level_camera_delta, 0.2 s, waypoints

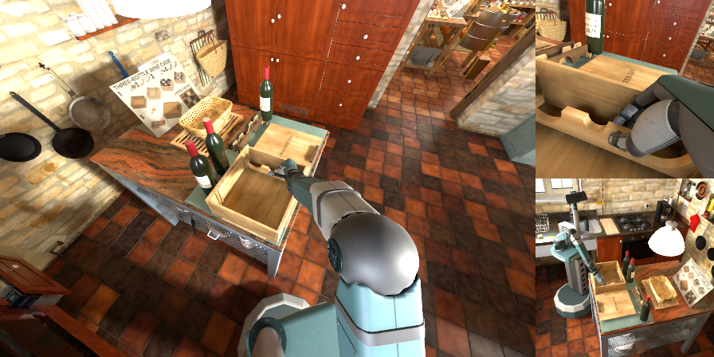R 49 642 485, -45 84 32, 45 -10 89, 8, tips 16 35 124, 21 58 126, 4 58 125. Base. Head 75 55. Camera 1641, 0 82 57, 100 0 0

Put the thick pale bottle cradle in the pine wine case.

R500509500500500500492t502518494i499489496m501494497 B500500500 E499500
